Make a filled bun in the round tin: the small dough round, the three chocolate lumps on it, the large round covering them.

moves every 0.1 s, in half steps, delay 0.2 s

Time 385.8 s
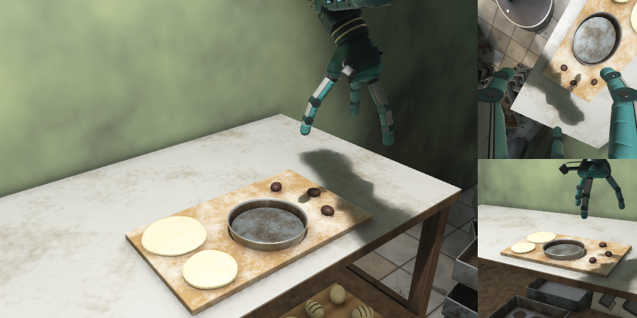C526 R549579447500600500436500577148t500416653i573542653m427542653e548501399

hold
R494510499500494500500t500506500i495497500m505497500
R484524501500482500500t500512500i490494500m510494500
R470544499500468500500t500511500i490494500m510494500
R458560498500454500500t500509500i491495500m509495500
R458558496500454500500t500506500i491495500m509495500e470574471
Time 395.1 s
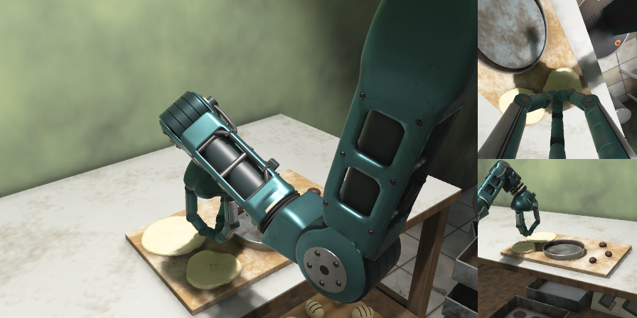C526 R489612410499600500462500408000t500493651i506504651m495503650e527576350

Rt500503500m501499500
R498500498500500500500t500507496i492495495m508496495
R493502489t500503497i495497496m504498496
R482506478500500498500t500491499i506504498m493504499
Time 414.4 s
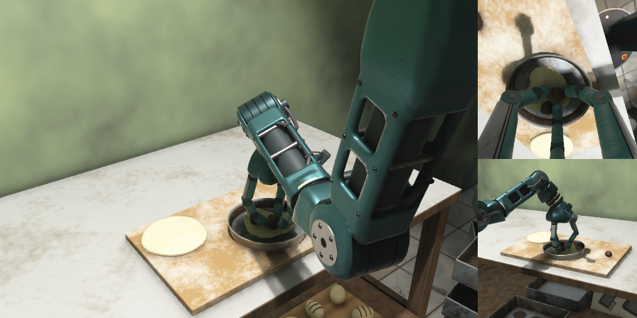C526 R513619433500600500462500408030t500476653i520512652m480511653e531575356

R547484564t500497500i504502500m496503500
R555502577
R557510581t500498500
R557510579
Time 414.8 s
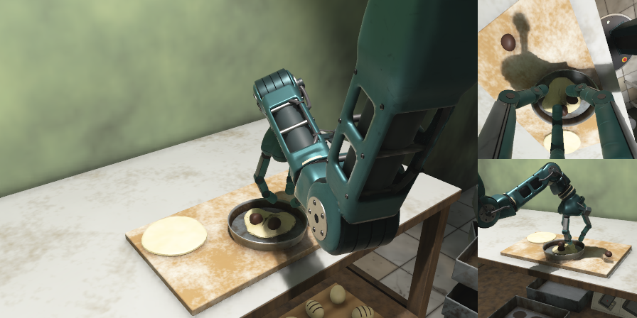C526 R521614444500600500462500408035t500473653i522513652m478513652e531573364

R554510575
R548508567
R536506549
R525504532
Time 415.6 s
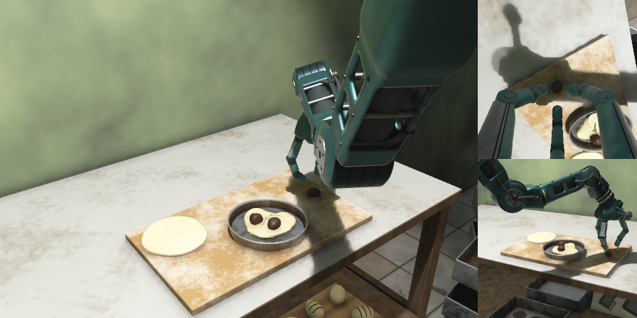C526 R538617467500600500462500408039t500472652i524514652m476514653e535564385

hold
R500512502
R500522502
R500528502
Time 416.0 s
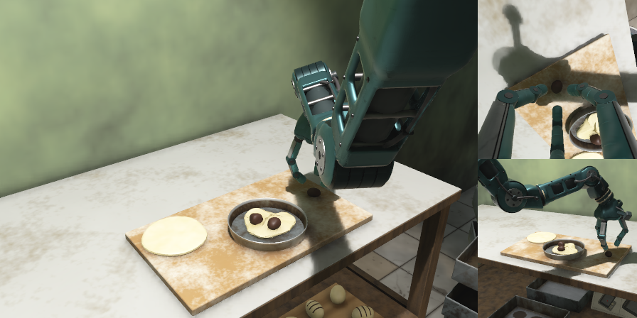C526 R538617467500600500462500408039t500472652i524514652m476514653e535564385

R498530500t500503500i498499500m503498500
R498524500t500508500i493496500m505497500
R500518500t500505500i496498500
Rt500505500i496498500m505497500
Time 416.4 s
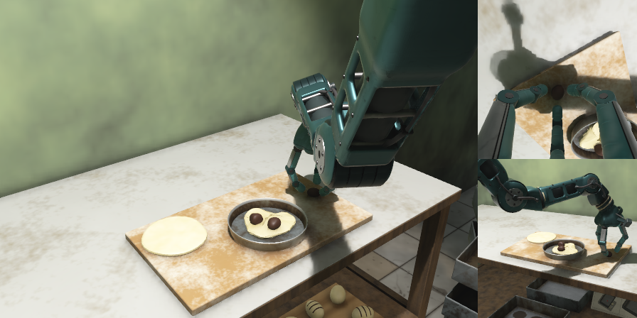C526 R538624467500600500462500408036t500474652i523513652m477513653e535564385

R500502500i498499500m502499500
Rm501499499
Rt500502500m502499500
Ri499499499m502499499
hold
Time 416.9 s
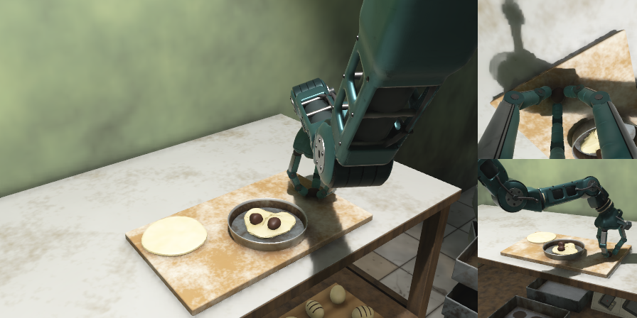C526 R538625467500600500462500408023t500481652i518510652m483510652e535564385

R500498500i499500500
R500480500
R496460496
R482450480i499499500
R461450460t500501499
R443468443
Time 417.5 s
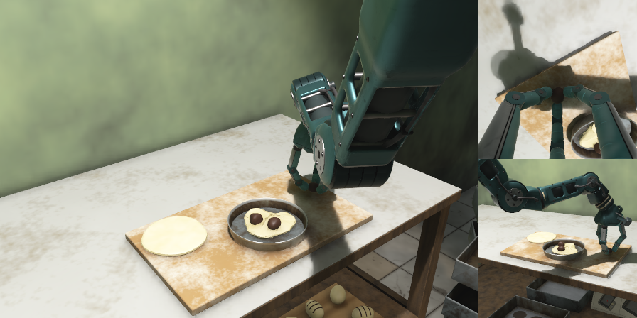C526 R538621467500600500462500408022t500481653i518510652m484509652e535564384

R428490429
R422500423
R426504427
R441520443
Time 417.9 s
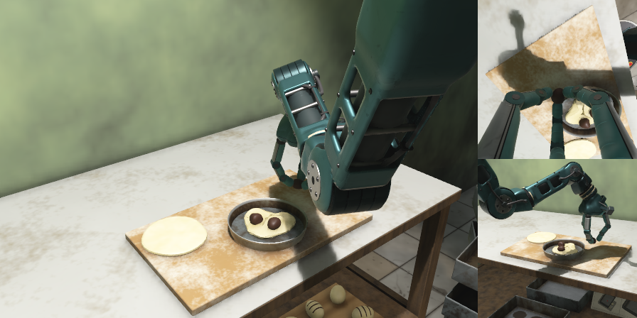C526 R526614455500600501462501408021t500482652i517510652m484509652e531569375

R461536460
R482538480
R494530495
R498518498
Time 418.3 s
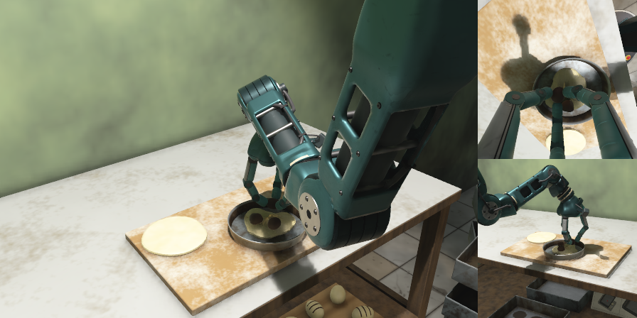C526 R513618442501600500462501408021t500482652i517510652m484509652e528573365

hold
R500500500
hold
hold
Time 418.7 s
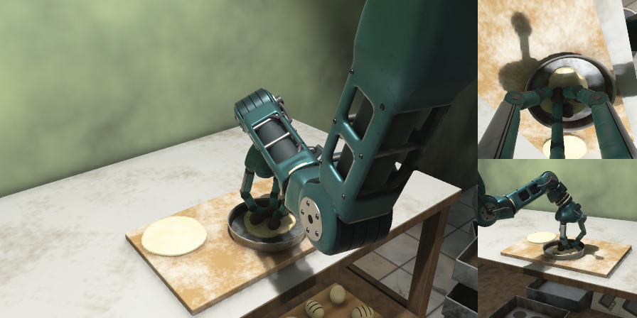C526 R512622442500600500462500408021t500482652i517510652m484509652e528573364

Rt500499501i501500500
Rt500496501i503501500m497502501
Rt500495501i504502500m496503501
Rt500495500
Ri503502500
R500498500t500499500
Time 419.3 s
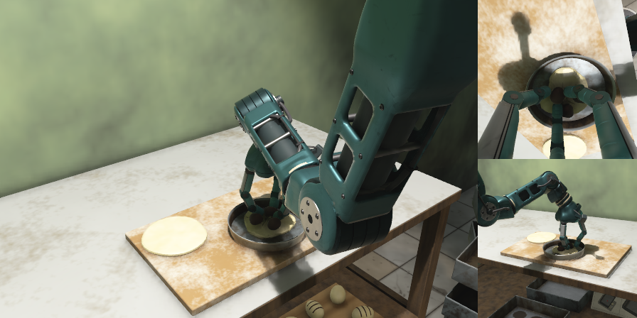C526 R512622442500600500462500408027t500478653i519511652m481511652e528573364

R500480500i501500500
R494460499
R464458493
R431466484t500497500i502501501m497502500
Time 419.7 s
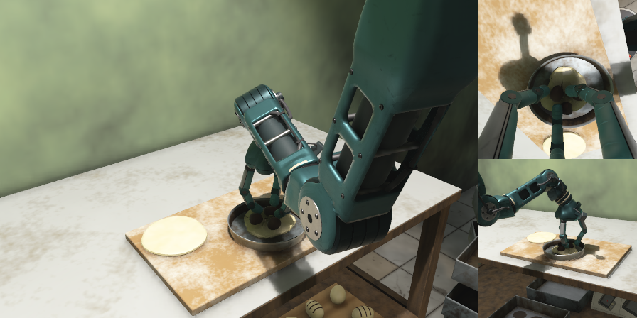C526 R512619442500600500462500408031t500476653i521512652m480512653e528573364

R410482478t500495500i504503501m495503500
R396498475t500495500i504502500
R392506474
R394504475
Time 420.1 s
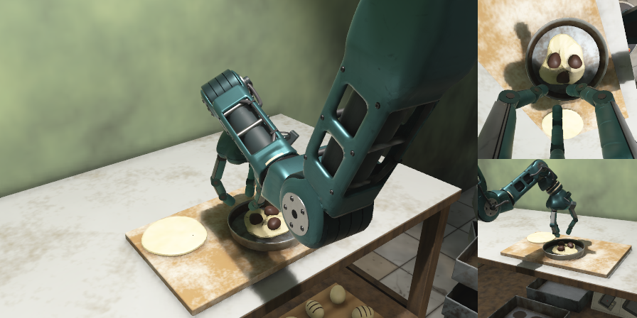C526 R496613438500600500462500408037t500473653i523513653m477513653e523571366

R400504477
R408504478
R429502484
R453500490
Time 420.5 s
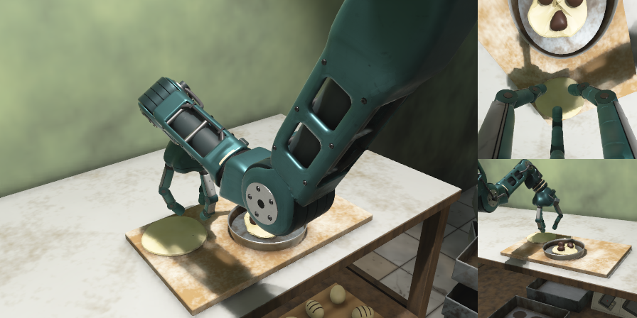C526 R473614433501600500462500408041t500471653i525514652m475515653e512568368

R476500494
hold
hold
hold
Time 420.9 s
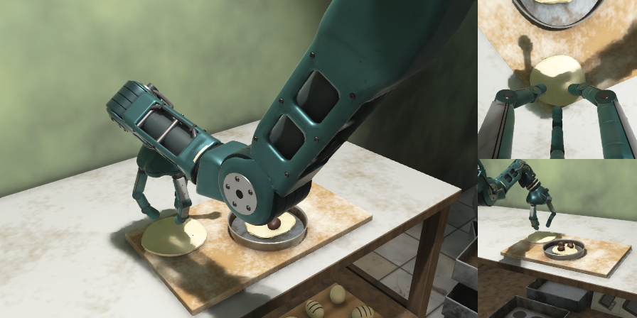C526 R464615430501600500462500408041t500471653i525514652m475515653e505565369

R500522500
R500540500
R500544500
R500536500
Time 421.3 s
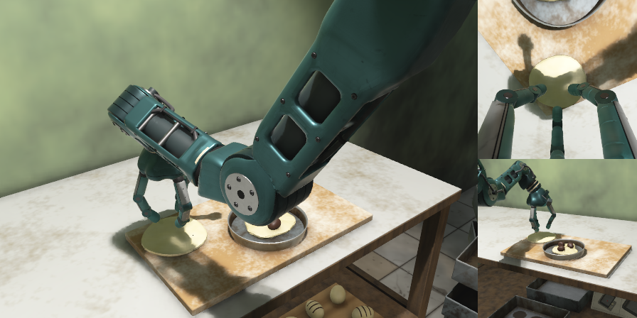C526 R464618430500600500462500408041t500471653i525514652m475515653e505565369

R500528500
R500522498
hold
R502508498
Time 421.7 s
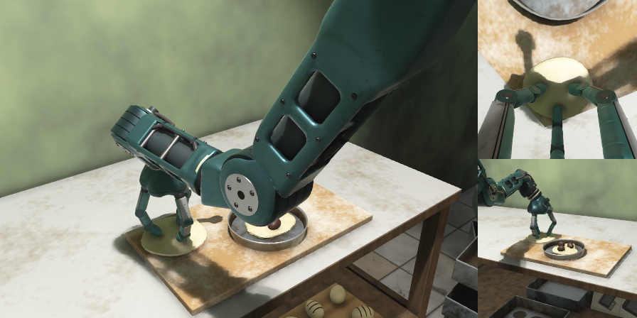C526 R464625431500600500462500408041t500471653i525514652m475514652e506565369

hold
Ri501501501m499501500
Rt500502500i499499500m502499500
Rt500505500i497498500m504498500
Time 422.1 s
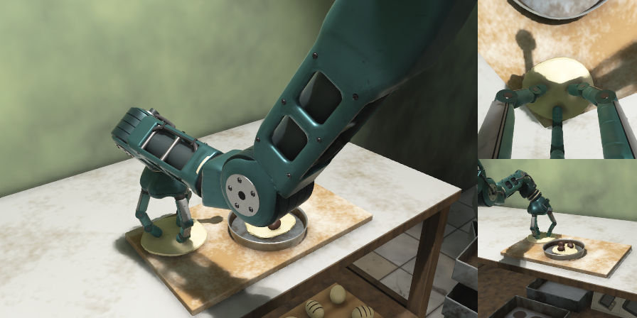C526 R464625431500600501462501408040t500471652i525514652m475514652e506565369

Ri496498500
Rt500504500m503498500
Rt500505500i497498500m504498500
Rt500505500i496498500
Rt500505500m504498500
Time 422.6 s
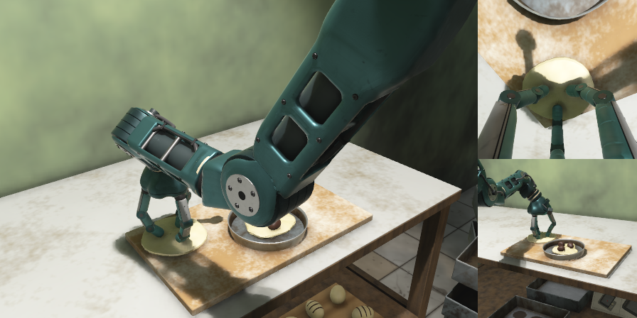C526 R464625431500600501462501408033t500476652i522513652m478513652e506565369

Rt500505500i496498500m504498500
Rt500506500i496498500m504498500
Rt500506500i496498500m505497500
Rt500507499i495497500
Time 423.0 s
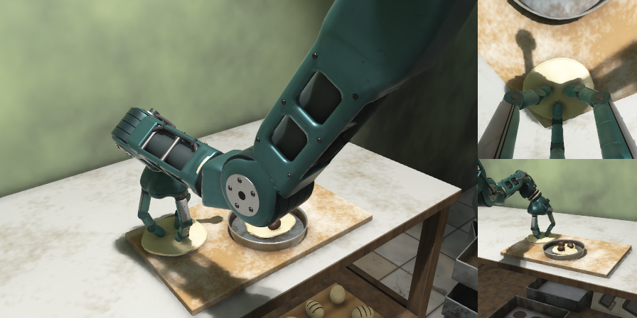C526 R464625431500600501462501408027t500480653i519511652m481511653e506565369

Rt500507499i495497500m505497500
Rt500507499i495497499m506497499
R500508498t500506499i494497499m506496499
Rt500501499i494497499m507496499
